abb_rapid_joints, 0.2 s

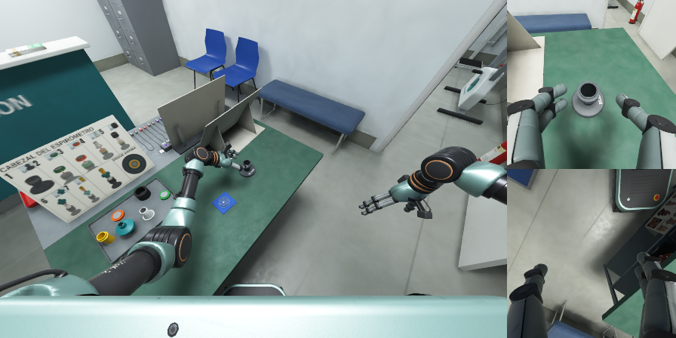R joints -16 86 116 79 -77 -63, 382 -448 203, 0 0 -100, 0 100 0, 126, tips 0 -75 146, 12 74 147, -12 74 147. L joints 27 -3 66 40 -64 29, 671 62 114, 46 -63 -63, -81 -59 0, 71, tips 0 45 146, 12 -43 147, -12 -43 147. Torso joints 774. Base. Head 0 52. Camera 129 -2 748, 61 0 -79, 0 -100 0
T_ROB_R: MoveAbsJ [-16.1,86.0,115.9,79.3,-77.3,-63.5], vmax, fine, tool0;
T_ROB_R: g_MoveTo 126.1;
T_ROB_R: Set_thumb [0.0,-74.9,145.6];
T_ROB_R: Set_index [11.5,73.6,146.7];
T_ROB_R: Set_middle [-11.5,73.6,146.7];
T_ROB_L: MoveAbsJ [27.4,-3.3,66.2,40.3,-64.1,28.6], vmax, fine, tool0;
T_ROB_L: g_MoveTo 71.2;
T_ROB_L: Set_thumb [0.0,44.8,145.7];
T_ROB_L: Set_index [11.5,-43.5,146.9];
T_ROB_L: Set_middle [-11.5,-43.5,146.9];
Set_torso [774.0];
Set_base [0.0,0.0,0.0];
Set_head [0.0,52.0];

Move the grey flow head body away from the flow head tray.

T_ROB_R: MoveAbsJ [-15.7,85.3,115.8,78.9,-78.0,-63.6], vmax, fine, tool0;
T_ROB_L: MoveAbsJ [29.0,-3.5,61.3,41.2,-61.4,26.3], vmax, fine, tool0;
T_ROB_L: g_MoveTo 71.4;
T_ROB_L: Set_thumb [0.0,45.6,146.0];
T_ROB_L: Set_index [11.5,-43.9,146.9];
T_ROB_L: Set_middle [-11.5,-43.9,146.9];
